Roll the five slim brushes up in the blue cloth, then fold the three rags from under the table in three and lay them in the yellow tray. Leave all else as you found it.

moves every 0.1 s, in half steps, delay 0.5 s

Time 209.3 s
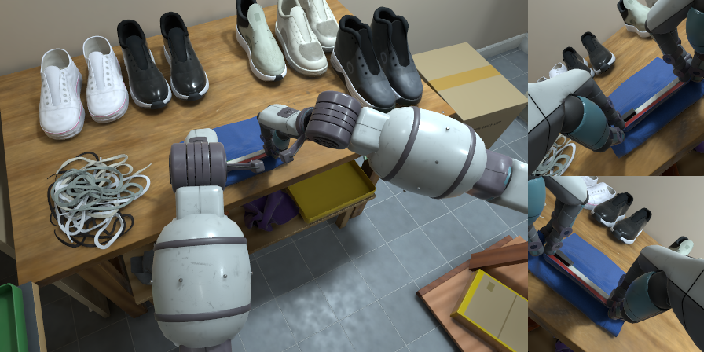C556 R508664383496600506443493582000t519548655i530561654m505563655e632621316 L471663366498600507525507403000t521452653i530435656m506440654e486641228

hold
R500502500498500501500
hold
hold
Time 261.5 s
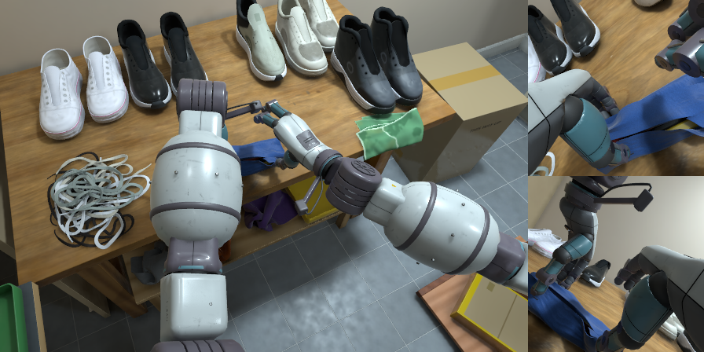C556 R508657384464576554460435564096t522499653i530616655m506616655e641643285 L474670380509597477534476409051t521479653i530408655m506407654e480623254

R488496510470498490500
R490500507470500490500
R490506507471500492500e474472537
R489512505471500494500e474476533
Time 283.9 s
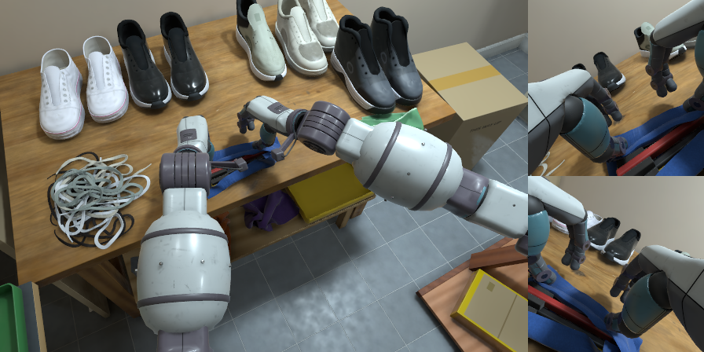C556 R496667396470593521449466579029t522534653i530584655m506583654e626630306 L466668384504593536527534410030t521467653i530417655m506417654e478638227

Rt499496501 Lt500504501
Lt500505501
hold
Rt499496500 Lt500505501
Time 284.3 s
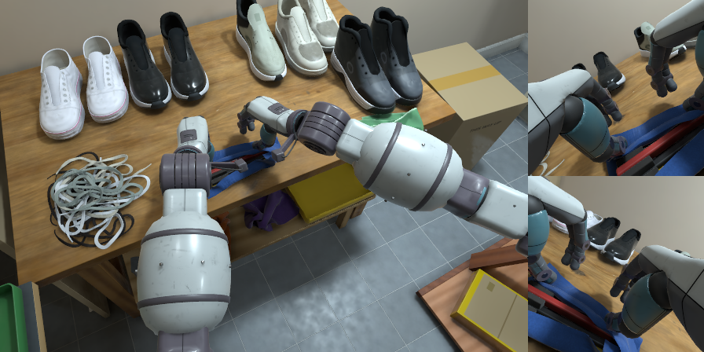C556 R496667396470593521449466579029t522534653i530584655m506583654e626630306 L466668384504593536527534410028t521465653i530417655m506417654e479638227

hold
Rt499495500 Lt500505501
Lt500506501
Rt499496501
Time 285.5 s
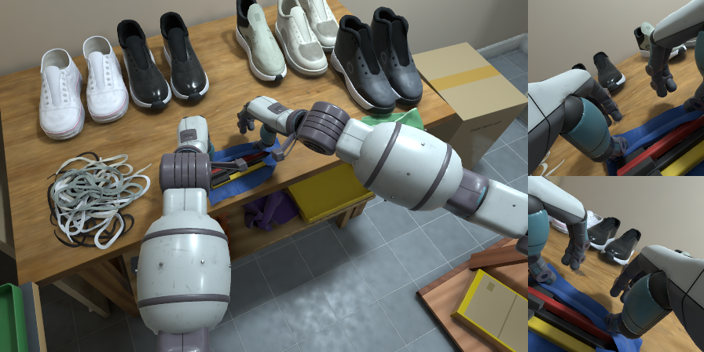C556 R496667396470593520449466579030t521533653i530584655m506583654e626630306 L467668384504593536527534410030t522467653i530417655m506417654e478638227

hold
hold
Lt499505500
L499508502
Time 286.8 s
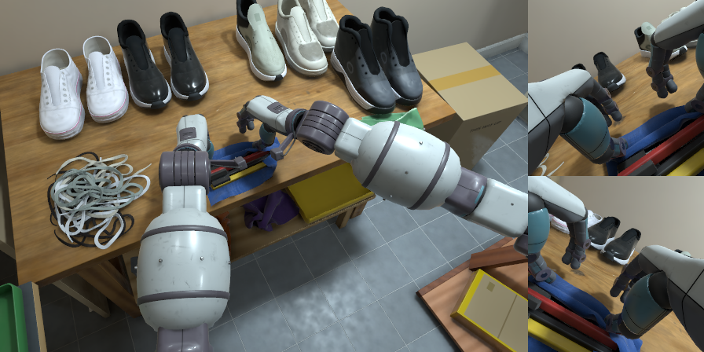C556 R496667398470593521449466579032t521531654i530584655m506583654e625629308 L466668386504593536527534410032t522469653i530417655m506417654e478637229

R490524522e484498503 L489534520
R490516522e485496505 L491534519
R490512522e485494505 L491526519t498510502
R489510520e485494506 L492512521t499506501
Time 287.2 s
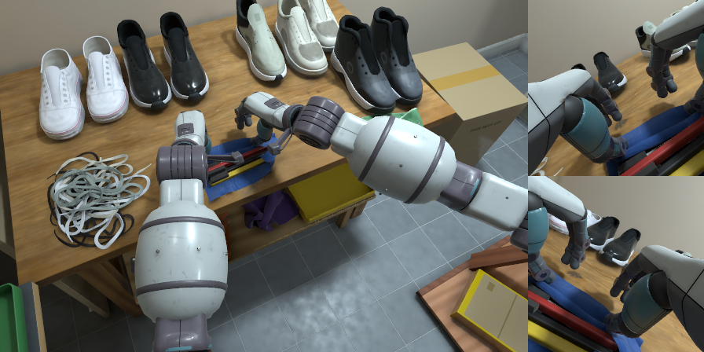C556 R494668401470593521449466579030t521532654i530584655m506583654e623628309 L465668388504593536527534410030t522467653i530417655m506417654e478636232

R489510520e485492506 L492516521
R490512522e485492505 L492516521t499504501
R490512522e483492505 L490516522
R490512522e483494505 L489516520
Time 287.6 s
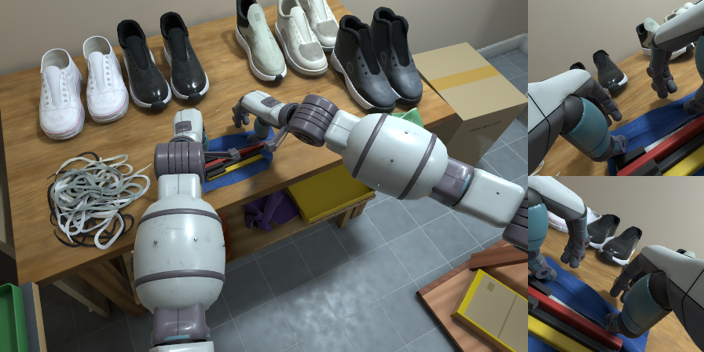C556 R492670405470593520449466579030t522533653i530584655m506583654e619626311 L463671392504593536527533410029t522466653i530417655m506417654e478634236

R490512522e483492505 L489516520
R490512522e483492505 L489516520
R488512522e483492505 L489516520
R488512522e483492505 L491516519t498505501
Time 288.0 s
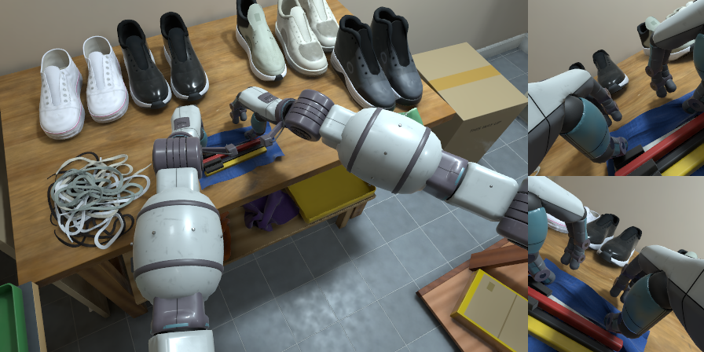C556 R491670408470593520449466579030t522533653i530584655m506583654e615624313 L461670396504593536527534410030t521467653i530417655m506417654e478631240

R490512522e483492505 L491516519
R490512522e483492505 L490516522
R490512522t499497500e483490505 L490516522
R490512522e483490505 L491516519
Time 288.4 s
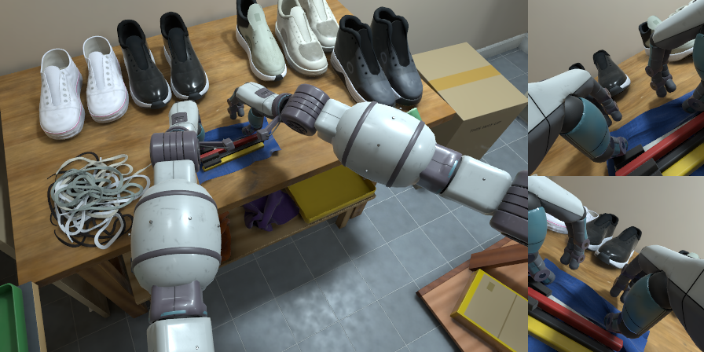C556 R489670412470593520449466579030t522533653i530584655m506583654e613622314 L460670399504593536527534410030t522467653i530417655m506417654e477630243

R490512522e481490506 L489516520
R489512520t499497501e481490506 L489516520
R490510522e480488504 L489516520
R490512522e480488504 L489516520
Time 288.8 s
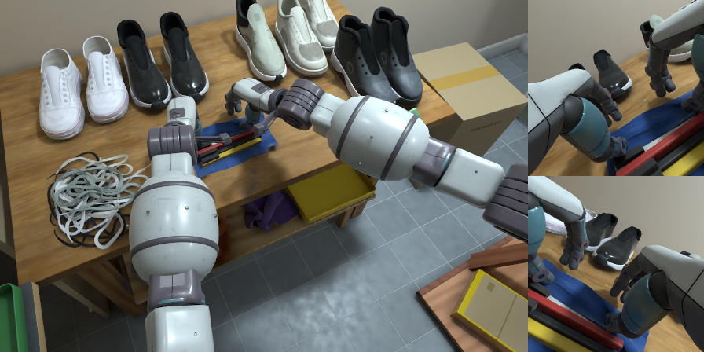C556 R487670416470593520449466579030t522533653i530584655m506583654e609619317 L458670403504593536527534410030t522467653i530417655m506417654e477627248

R490512522e480490504 L491516519
R493512517e484492503 L492518515
R494512514t498497501e488494502 L495518512
Re494498500 L496518507
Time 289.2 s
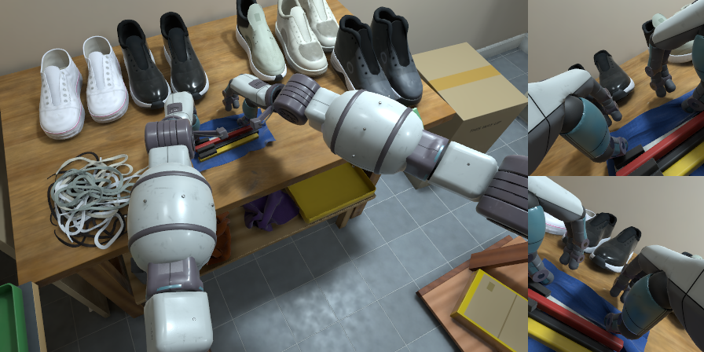C556 R485670420470593520449466579031t522532653i530584655m506583654e605616319 L456670407504593536527534410030t521467653i530417655m506417654e477624252

R497514505502500499500t498498500
hold
hold
R501510496 L501514498
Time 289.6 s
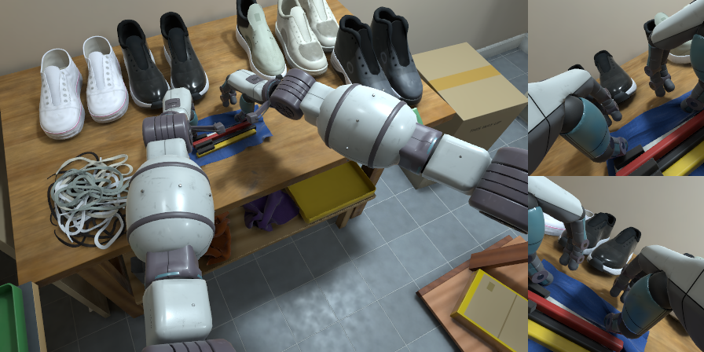C556 R484670423470593520449466579031t522532653i530584655m506583654e602614320 L455670410504593536527534410030t521468653i530417655m506417654e477622254

R507508488 L505512488
R512506478 L510510476
R516504470t500496501 L516506468
R516504464 L518506463
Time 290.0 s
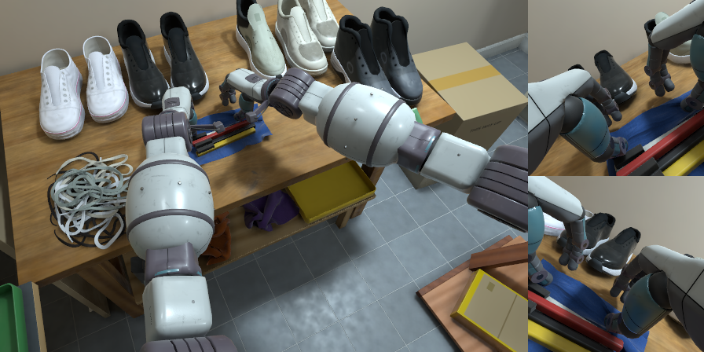C556 R484670424470593521449466579030t521533653i530584655m506583654e601614320 L454670410504593536527534410030t522467653i530417655m506417654e477621255

R518504463t500496501 L518506463
R516506464t500496501 L516506464
R517506466t501496501 L516508464t500504500
R516506464e533518484 L516508464
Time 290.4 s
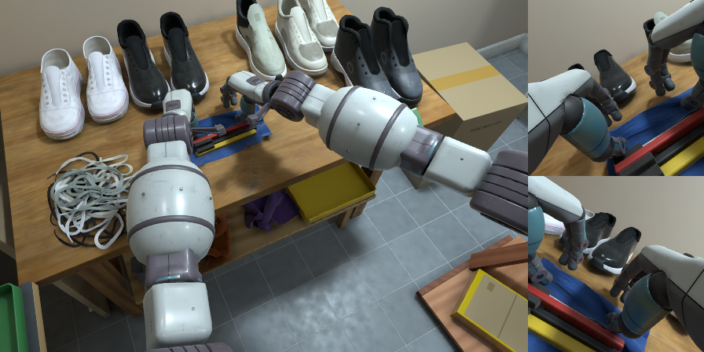C556 R485670421470593521449466579029t520534653i530584655m506583654e606618318 L456671407504593536527534410030t520467653i530417655m506417654e477625250

R518506463e533518484 L518506463
R518506463e532520482 L518506463t501504500
R518506463e530520481 L518506463
R516506464e530518481 L516506464
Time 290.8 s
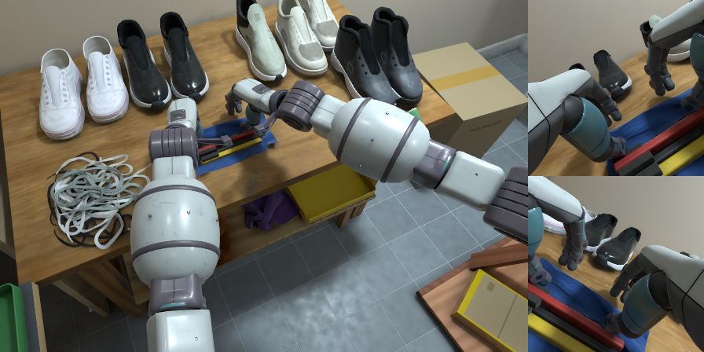C556 R488670414470593521449465579030t520533653i530584655m506583654e611622315 L459671400503593536527534410031t520468654i530417655m506417654e478630243

R517506466t500496500e528518481 L517506466t501503501
R514506471e523514485 L515506473
R508506479 L511506480
R503504489 Lt500503501
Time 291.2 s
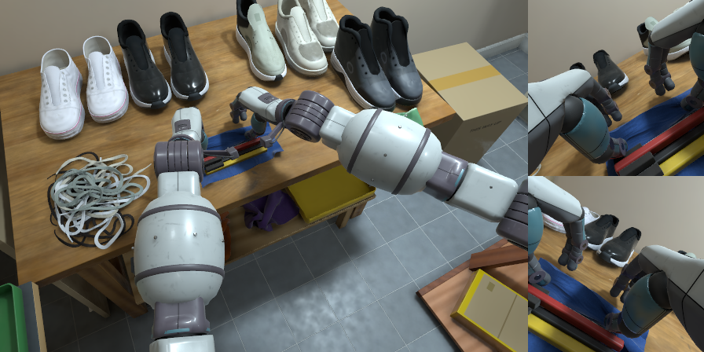C556 R492670406470593522449465579030t521533654i530584655m506583654e620627310 L463671392503593537527534410031t521468653i530417655m506417654e478635233

hold
hold
hold
Lt500502501
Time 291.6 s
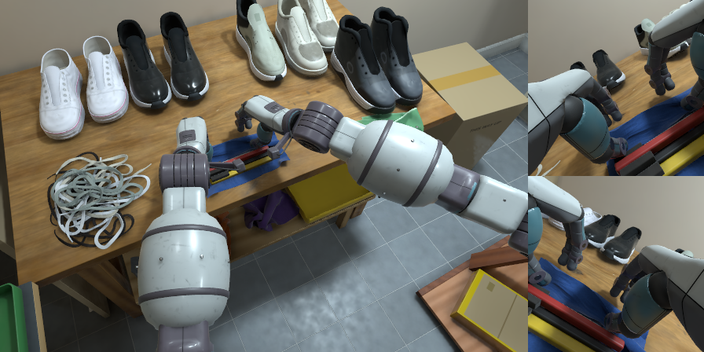C556 R495670399470593521449465579031t521532653i530584655m506583654e624630307 L466671385503593537527534410031t522468653i530417655m506417654e479638228

hold
Rt500498501
Lt500503500
R500500500t500493501i500504500m500504500 L500500500t500507500i500497500m500497500
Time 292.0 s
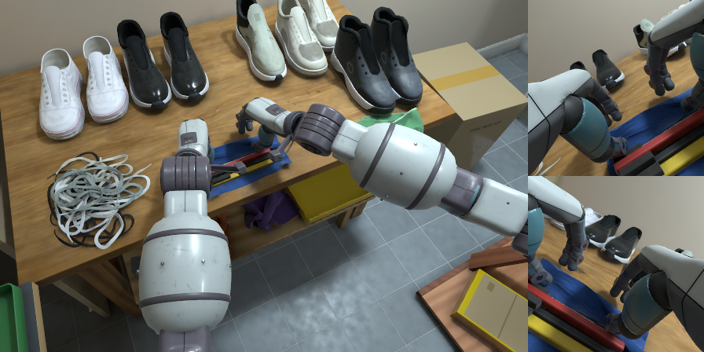C556 R495670398470593521449466579031t521532653i530584655m506583654e624630307 L466671385504593536527534410030t522468653i530417655m506417654e479638227

R500492500t500488500i500507500m500508500 L500492500t500511500i500494500m500494500
R500478500t500483500i500510500m500511500 L498478501t500515500i500491500m500491500
R500466500t500482499i500511500m500511500 L498464501t500517499i500490500m500489500
R500460500t500490499i500511500m500511500 L499458498t500510500i500489500m500489500
R503462497t500494500i500510500m500510500 L501460498t500507500i500489500m500489500
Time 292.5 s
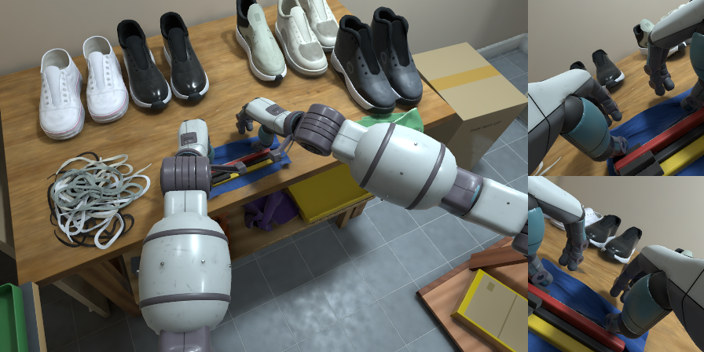C556 R495670398470593521449466579031t521532653i530584655m506583654e625630307 L466671385504593536527534410030t522467653i530416655m506417654e479638227

R506470492495500497500t500499500 L502468491494500500500i500492500m500492500
R512482486489502491500 L504478484485500498500
R515492479485502484500 L505492474479500498500
R517500474484500480500 L505502467474498497500
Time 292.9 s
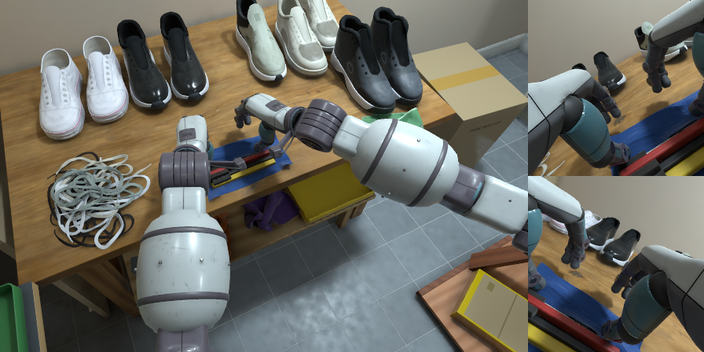C556 R495666398470593521449465579057t521517653i530594655m506594655e625629308 L466667385504593536527534410054t522482653i530407655m506407654e478638227

R519504473482500480500e500480521 L504506463474498497500
R521506473482502480500e497482520 L506504465474500497500
R518504478483502484500 L505506469477500499500
R513506481486500488500 L503506476480500497500
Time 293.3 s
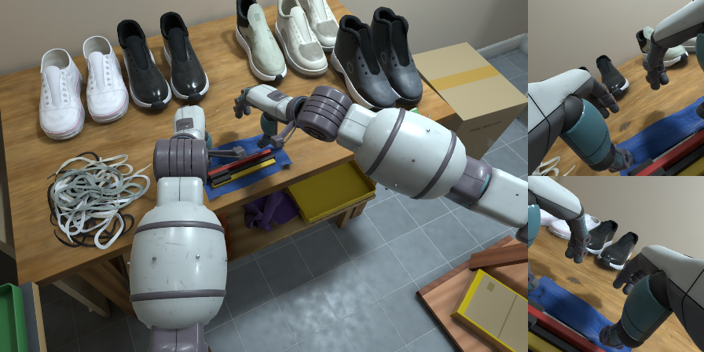C556 R497659396473594518449470580072t521511653i530604655m506604655e626627310 L466659383504595532527530408072t521488653i530397655m506396654e476636228

R507504489491500492500 L502504485487500498500
R503500495
R501500498499500498500 L500502500498500501500
R500500500
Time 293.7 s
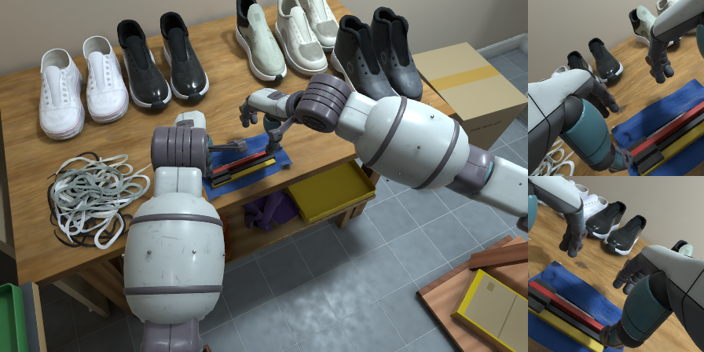C556 R501660390486599506447487584072t521512653i530604655m506604655e626624314 L467660374505599515528513405072t521489653i530396655m506396654e474634229

hold
hold
hold
hold
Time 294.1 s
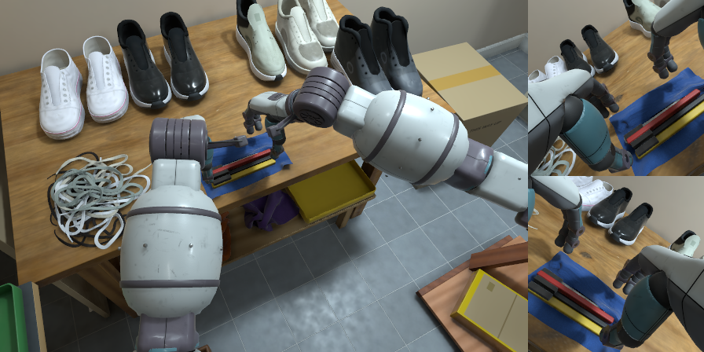C556 R503661387492600499446496584072t521512653i530604655m506604655e626623315 L468661371506600505528503404072t521489653i530396655m506396654e472633231

L499502498
hold
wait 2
R497506497502500501500t500499500i500501500m500501500 L502506499504498501500t500503500i500497500m500497500
R493512492506502505500 L503512497509498502500t500504500i500496500m500496500
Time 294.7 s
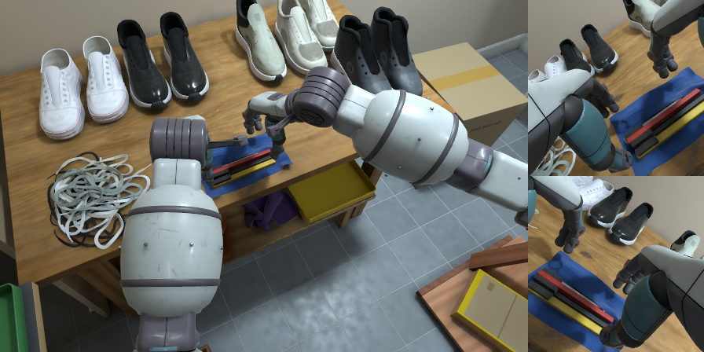C556 R503660387492600500446496584072t521512653i530604655m506604655e625623315 L468661371506600505528503404072t521489653i530396655m506396654e472633231

R489518484509504508500m500501500 L505522494513496502500i500496500
R489518483511504509500 L504524493515496502500
R489524483509502510500 L505528494513496502500e510516470
R490528488508502506500 L501528498e506510477
R494530493505502503500 L501528498502500501500
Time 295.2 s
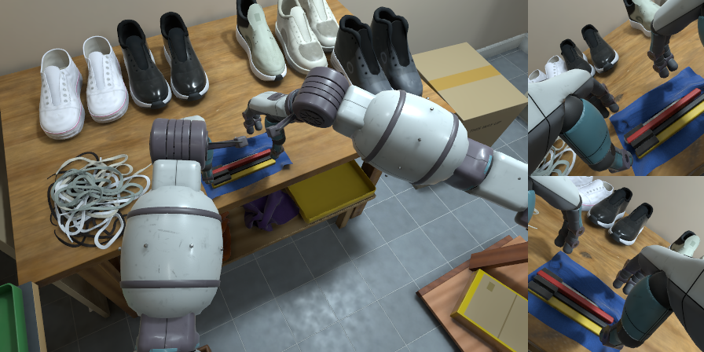C556 R503661387491600501446495584073t521511653i530604655m506604654e626624314 L468662371505600507529505404075t521490653i530395655m506394654e473634229

R498530499 L502528499
R500526500 L500520500
R500516500 L500514500
R502508499
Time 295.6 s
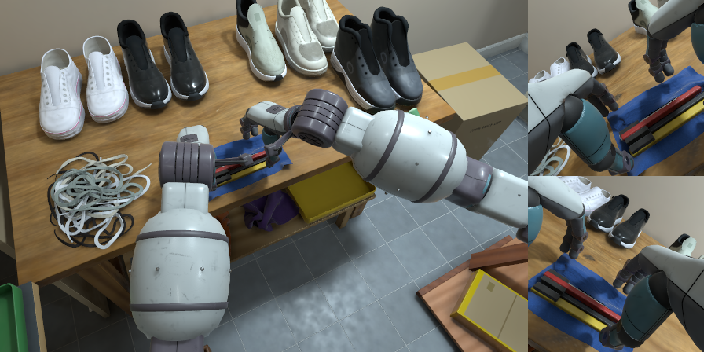C556 R501665384486599507449487585074t521511653i530605655m506605654e627628310 L468666370504599516531514406080t521492653i530392655m506392654e475637224

hold
hold
R501506502
Rt500498501
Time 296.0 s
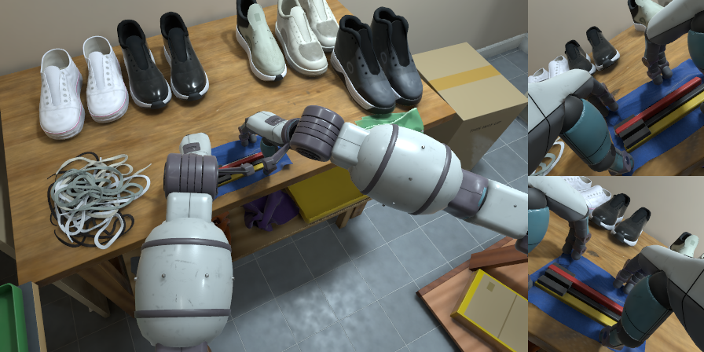C556 R500671384485598509450484585074t521511653i530605655m506605654e626630307 L468671370503599517531515406080t521492653i530392655m506392654e476639222

R501506502498500501500 L499506502499500498500
R499508502496500499500 L499508502498500499500
Rt501497500 L499508502496500499500t500501500
Lm500499501
Rt501497499 L500508500
